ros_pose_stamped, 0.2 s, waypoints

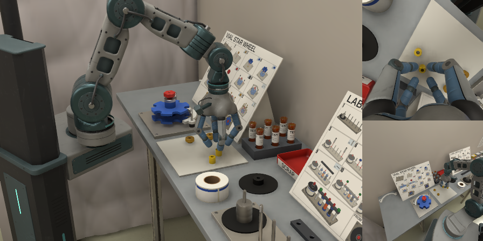R 253 -368 53, 0 0 -100, 65 76 0, 36, tips 0 -28 158, 28 0 157, 0 28 158, -27 0 157. Base. Camera -757 -1177 687, 66 63 -40, 68 -73 -4
pose: {position: {x: 0.2533, y: -0.3676, z: 0.0531}, orientation: {x: -0.346, y: -0.938, z: -0.001, w: 0.001}}
gripper: {position: 0.0361}
thumb: {thumb_x: 0.0000, thumb_y: -0.0275, thumb_z: 0.1576}
index: {index_x: 0.0278, index_y: 0.0000, index_z: 0.1573}
middle: {middle_x: 0.0000, middle_y: 0.0276, middle_z: 0.1576}
ring: {ring_x: -0.0271, ring_y: 0.0000, ring_z: 0.1573}
base: {forward: 0.0000, left: 0.0000, turn_left: 0.000}

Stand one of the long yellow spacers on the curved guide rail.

pose: {position: {x: 0.2533, y: -0.3677, z: 0.0500}, orientation: {x: -0.346, y: -0.938, z: 0.000, w: 0.001}}
gripper: {position: 0.0362}
thumb: {thumb_x: 0.0000, thumb_y: -0.0277, thumb_z: 0.1579}
index: {index_x: 0.0279, index_y: 0.0000, index_z: 0.1576}
middle: {middle_x: 0.0000, middle_y: 0.0280, middle_z: 0.1578}
ring: {ring_x: -0.0280, ring_y: 0.0000, ring_z: 0.1581}
